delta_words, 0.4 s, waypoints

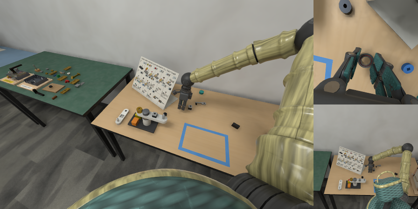R 190 632 618, -1 100 2, 37 -1 93, 34. Base. Head -16 45. Camera 697, 0 71 71, 100 0 0

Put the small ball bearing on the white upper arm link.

R left 86 up 100 near 94 tipaway 0 close 8 B500500500 E501500
